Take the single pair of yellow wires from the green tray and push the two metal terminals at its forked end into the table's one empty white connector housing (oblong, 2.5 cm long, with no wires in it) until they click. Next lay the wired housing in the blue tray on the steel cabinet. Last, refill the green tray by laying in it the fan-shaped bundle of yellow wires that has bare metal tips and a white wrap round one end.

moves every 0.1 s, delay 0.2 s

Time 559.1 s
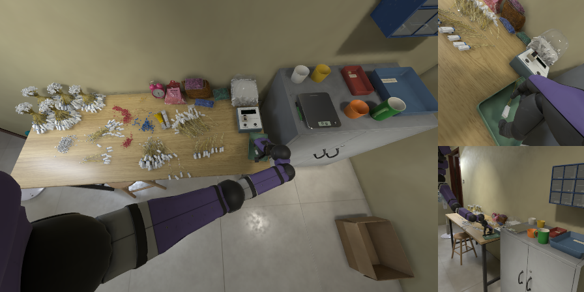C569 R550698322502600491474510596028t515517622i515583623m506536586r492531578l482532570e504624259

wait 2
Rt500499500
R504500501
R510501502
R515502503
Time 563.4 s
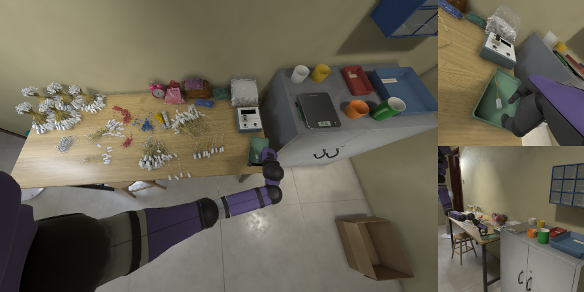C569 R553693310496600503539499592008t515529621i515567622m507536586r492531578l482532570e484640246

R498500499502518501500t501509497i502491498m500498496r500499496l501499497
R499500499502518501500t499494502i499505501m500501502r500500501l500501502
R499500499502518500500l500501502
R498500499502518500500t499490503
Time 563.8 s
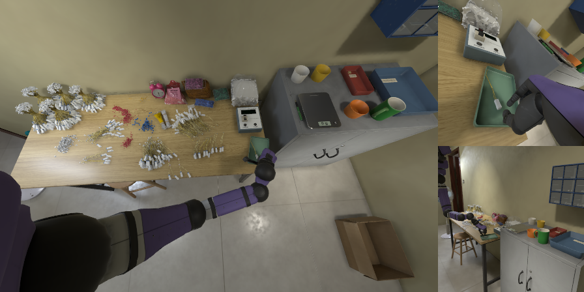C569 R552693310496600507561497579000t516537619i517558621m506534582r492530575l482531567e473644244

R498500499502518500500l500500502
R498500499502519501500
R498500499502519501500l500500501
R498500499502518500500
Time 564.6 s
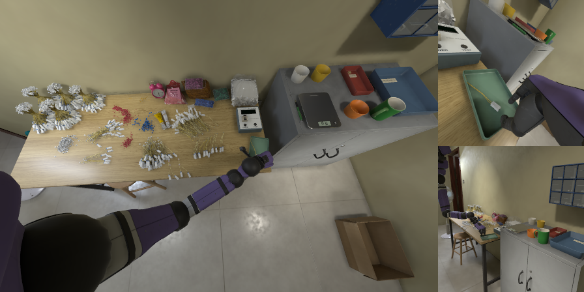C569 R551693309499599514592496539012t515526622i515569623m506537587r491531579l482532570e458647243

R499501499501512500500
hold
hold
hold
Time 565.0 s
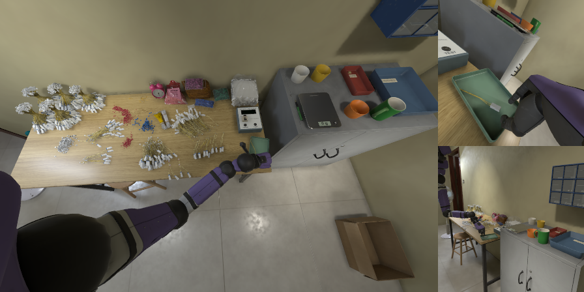C569 R551693308501599516598496520012t515526622i515569623m506537587r491531579l482532570e457647244

hold
R500507508500503501500
R500513515499506502500
R500513514499505502500
R500508506
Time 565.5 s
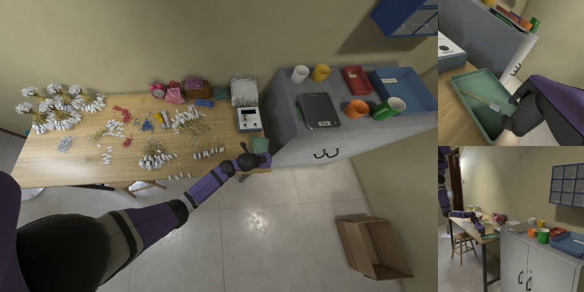C569 R551694309501599516598496519012t515526622i515569623m506537587r491531579l482532570e457647245

R500507499500501500500
R500506501
R500506502
R499505501
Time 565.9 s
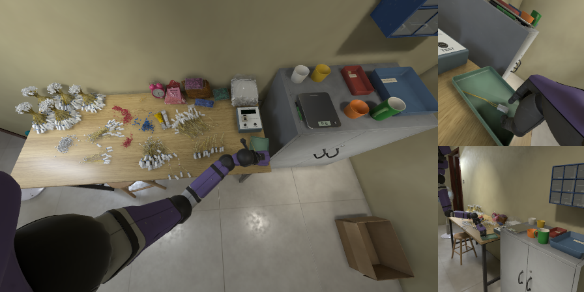C569 R551698312500599515599498514012t515526622i515569623m506537587r491531579l482532570e460646249

R499504500
hold
hold
Rt500505500i501494499
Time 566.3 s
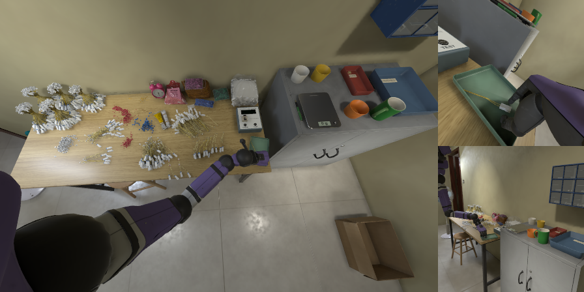C569 R551700313500599515599498514012t515526622i515569623m506537587r491531579l482532570e460646249

Ri501493499
Rt500505500i500496500
Rt500505500i500501500
Rt500505500i500501500
Rt500505500i501497500
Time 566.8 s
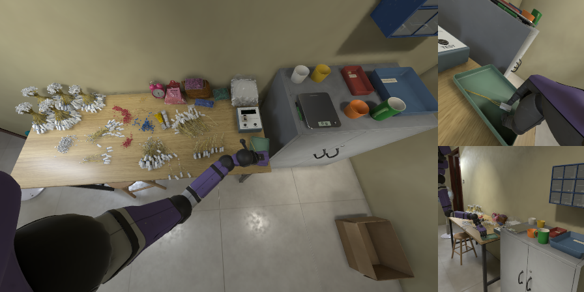C569 R551700313500599515599498514004t515530622i516563622m506537587r491531579l482532570e460646248

Rt500505500i500498500
Rt500505500i499500500
Rt499505500i500496500
Rt500505500
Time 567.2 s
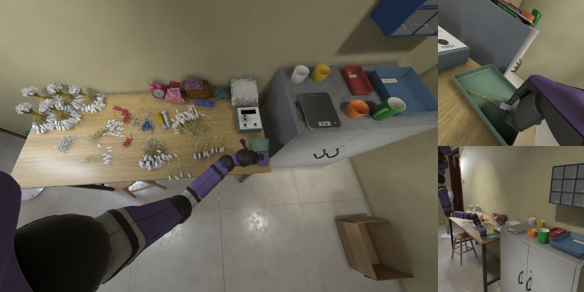C569 R551700313500599515599498514000t516536622i516562622m506537587r491531579l482532570e460646248

Rt499503500i500499500
Rt500506497i500496499m500499499r500500498l501500500
R500501500t501511495i501491498m500498496r500499496l501500497
Rt501514493i502486496l502499496
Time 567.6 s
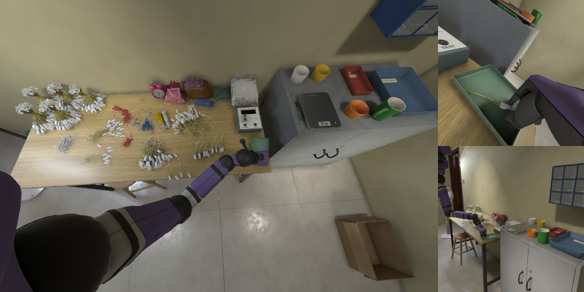C569 R551700313500599515599498514000t515538623i516561622m506537587r491531579l482532570e459646248

Rt501513494m500498496r500499496l502499496
Rt501513495i502486496m501498496r500499496l502499496
Rt501512496i502489497m501498496r500499496l501499496
Rt500508498i501494499m500498496r500499496l501499496
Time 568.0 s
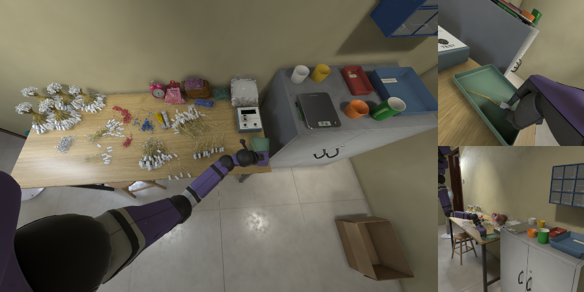C569 R551701313500599515599498514000t516540622i516560622m506535584r492530575l483531566e459646248

Rt500506498i500495499m500498496r500499496
Rm500499496r500499496l500501499
R500499500i501494499m501499496
R500496499i501495499m501499496r500500497
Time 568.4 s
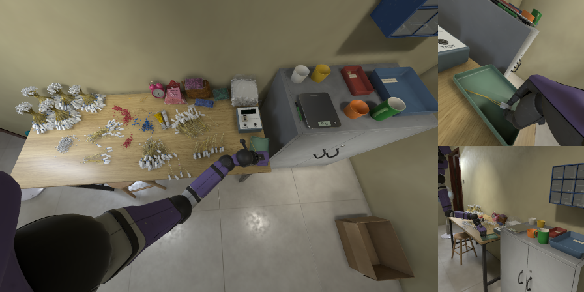C569 R551700313500599515599498514000t516539622i516560622m506534581r492529571l484530561e460646248

R501491499
R502487498t501507497m500499497r500501498
R503482498
R503476499
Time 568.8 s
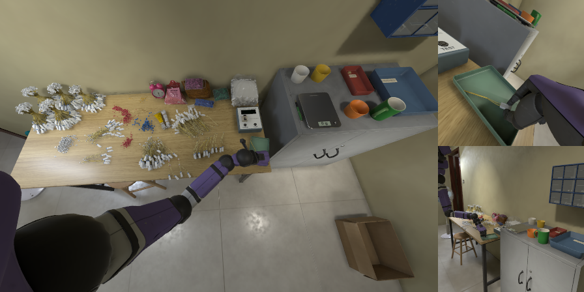C569 R551699313500599515599498514000t515539622i516560622m507533578r492529569l483531560e459646248

R502479500
R501488501
hold
hold
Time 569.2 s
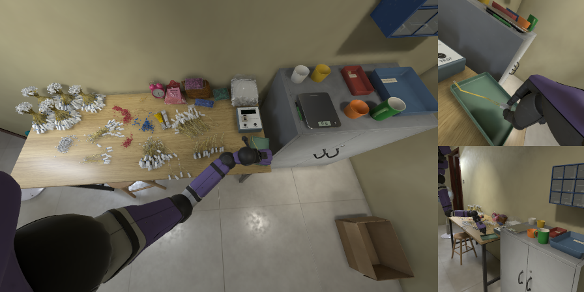C569 R552691312500599515599498514000t516539622i516560622m507533576r492529568l483531560e460646249

R502491501500499499500
R503480503501497498500
R506465506501496497500
R507457508501495496500
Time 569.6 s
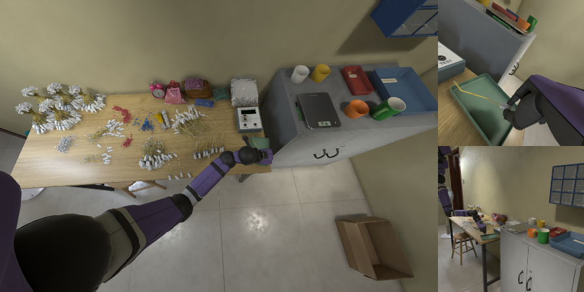C569 R552689312500599515599497514000t516539622i516560622m507533576r492529568l483531560e461646250

R509452512502494496500t501508498i500494499m500500499
R509454514502494496500t501507498i500495499r500500498
R511455517501494496500
R512456521501494496500
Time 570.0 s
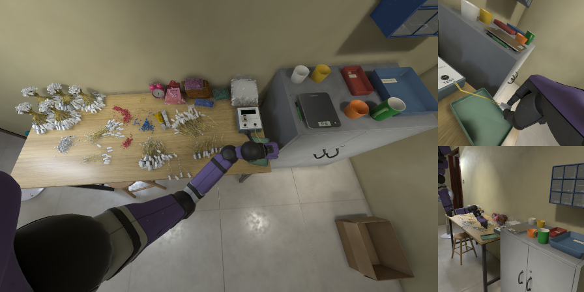C569 R555673316505598517598492521000t516539622i516560622m507533576r492529568l483531560e464645253

R513458525501494496500
R514461527502494496500
R514463530502495496500
R515465531501495495500
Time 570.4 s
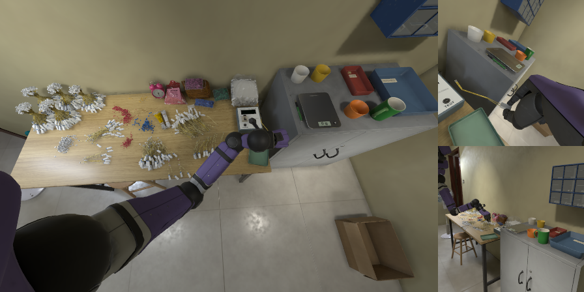C569 R560655324509598519595486528000t516539622i516560622m507533575r492529568l483531560e471641262

R516467534501494495500
R517470536502494495500
R517472536502494496500t501508497i501494499
R516474537502495496500t501509496i501493498m500500498r499500498l501500500
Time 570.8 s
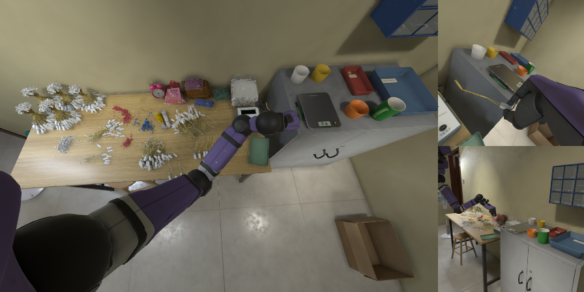C569 R566641337513597522591480535000t516539622i516560622m507533575r492529568l483531560e479635272

R513479532502495496500t501511496i501492498m500500497r499500497l501500499
R509485523i501489497m500500496r500500496l501500498
R505493512501498498500t501512496i502488497r500500496
Rt502510496i502489497m500499498l500500499
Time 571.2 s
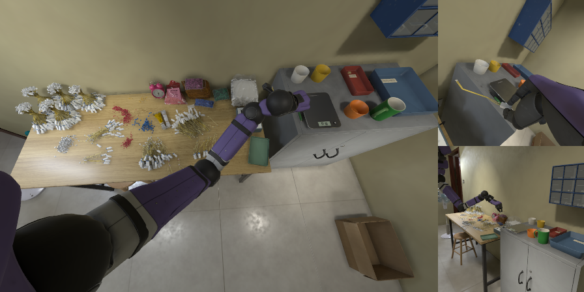C569 R573631351517595525587474542000t516540622i516561622m507533574r492529567l483531560e486628278

Rt501506498i501494499
Rm500500501r499500499l501500501
Rm500500503r499500501l501500503
B502500500
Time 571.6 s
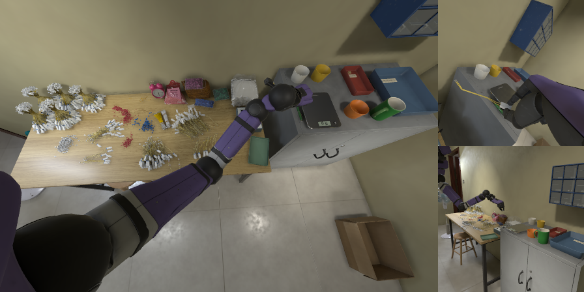C569 R574629354518595526586472543000t516540622i516560622m507532571r492529564l482531557e488626280

Rm500500503r500500501 B506500500
B513500500
B520500500
B528499500
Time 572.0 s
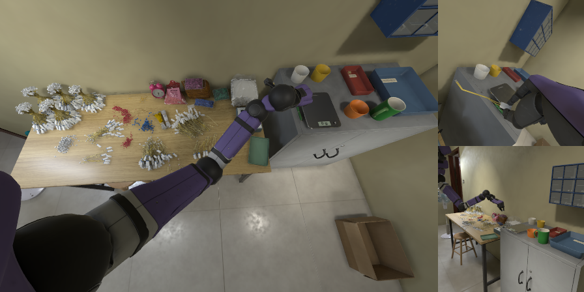C569 R574629354518595526586472543000t516539622i516560622m507532574r492529566l482531559e488627280

B535499500
B542500500
B548500500
B553499500
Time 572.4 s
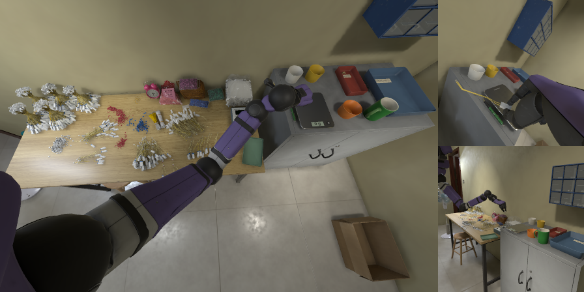C569 R574629354518595526586472543000t516539622i516560622m507533574r492529567l483531560e488627280

B558499500
B563499500
B568499500
B571499500
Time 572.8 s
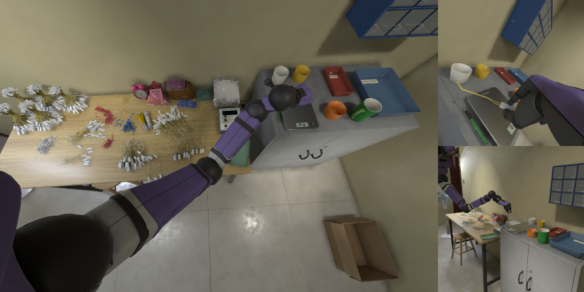C569 R574629354518595526586472543000t516539622i516560622m507533574r492529567l483531560e488627280

B574499500
B576499500
B578499500
B579499500
